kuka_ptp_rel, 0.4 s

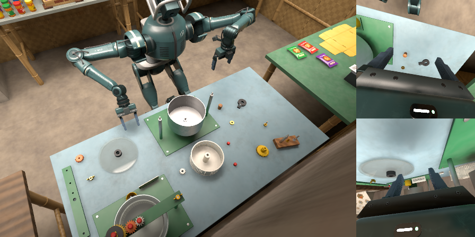R joints 88 106 -108 134 -142 42 -123, 392 -422 80, 71 -7 -70, 10 99 0, 65. L joints 120 51 -95 116 -65 98 -114, 370 193 260, 0 0 -100, 0 100 0, 110. Torso joints 256. Base. Camera 1007 -533 1061, -45 31 -84, 51 86 5

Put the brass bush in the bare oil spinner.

R: PTP_REL {A1 0.01, A2 0.15, A3 0.03, A4 0.13, A5 -0.02, A6 0.00, A7 -0.03}
L: PTP_REL {A1 0.08, A2 0.08, A3 0.05, A4 0.15, A5 0.05, A6 0.01, A7 0.09}
SET_base({forward 93.2, left -45.2, turn_left 0.52})
